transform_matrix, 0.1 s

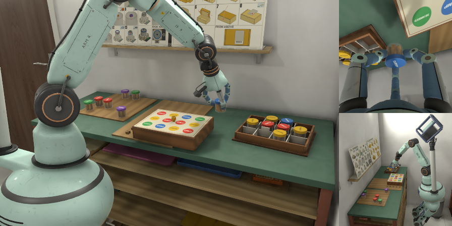R 469 -333 139, 41 -11 -91, 77 58 27, 40, tips 0 -28 146, 24 13 146, -25 14 146. Base. Camera -566 -659 535, 82 44 -37, 46 -89 -5
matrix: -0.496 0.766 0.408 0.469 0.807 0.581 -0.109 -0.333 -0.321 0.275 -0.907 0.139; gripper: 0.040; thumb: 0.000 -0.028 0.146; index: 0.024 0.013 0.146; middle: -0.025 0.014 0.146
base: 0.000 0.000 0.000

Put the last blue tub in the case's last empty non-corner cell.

matrix: -0.496 0.766 0.408 0.469 0.806 0.581 -0.110 -0.332 -0.322 0.275 -0.906 0.139; gripper: 0.025; thumb: 0.000 -0.014 0.140; index: 0.007 0.002 0.138; middle: -0.009 0.005 0.139
base: 0.000 -0.034 0.000
